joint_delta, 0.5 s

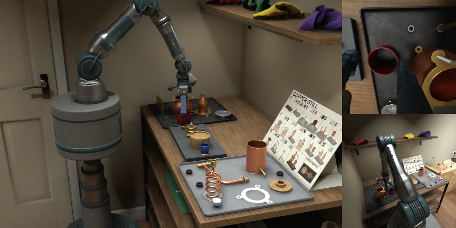R joints -2 41 114 0 24 19, 523 20 66, 1 0 -100, 29 96 0, 86. Torso joints 272. Base. Camera -51 -1941 825, 23 90 -36, 97 -25 -2

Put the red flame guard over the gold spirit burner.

R502525502492470501500
